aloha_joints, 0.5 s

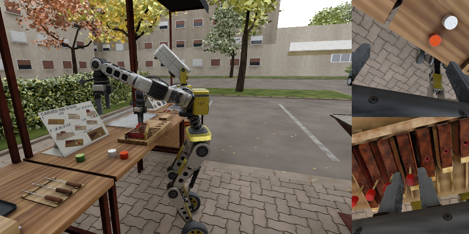R joints 85 22 -85 112 -95 95 109, 361 -28 121, 4 0 -100, -33 -94 -1, 22. L joints 120 58 -97 71 -81 113 -166, 464 419 322, 0 0 -100, 0 -100 0, 110. Torso joints 395. Base. Camera 152 1340 518, -4 -97 -26, -100 4 -1
[2.097, 1.006, -1.688, 1.232, -1.410, 1.973, -2.898, 1.00, 1.492, 0.380, -1.488, 1.954, -1.654, 1.652, 1.906, 0.20, 0.395, 0.000, 0.000, 0.000]

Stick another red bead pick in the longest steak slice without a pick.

[2.098, 1.006, -1.688, 1.235, -1.409, 1.973, -2.894, 1.00, 1.597, 0.554, -1.393, 2.073, -1.495, 1.730, 1.863, 0.20, 0.396, 0.000, 0.000, 0.000]
